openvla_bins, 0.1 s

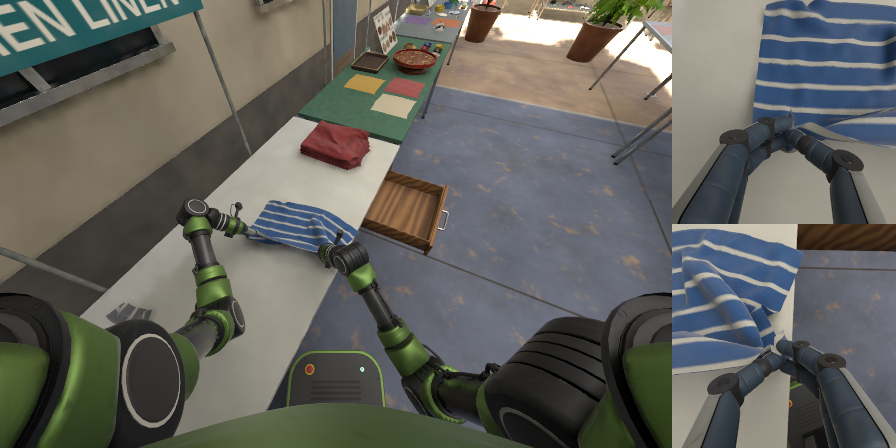R 0 120 832, 12 20 97, 95 25 -17, 0, tips 0 -8 144, 12 0 146, -12 1 145. L -347 30 895, 12 21 97, 95 25 -17, 0, tips 0 7 142, 12 0 145, -12 -2 145. Base. Head 0 55. Camera 1620, 0 -57 -82

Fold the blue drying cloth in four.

127 128 128 128 128 128 0 128 128 128 128 128 128 128 128 128 128 128 128 128 128 128 0 128 128 128 128 128 128 128 128 128 108 135 128 128 128
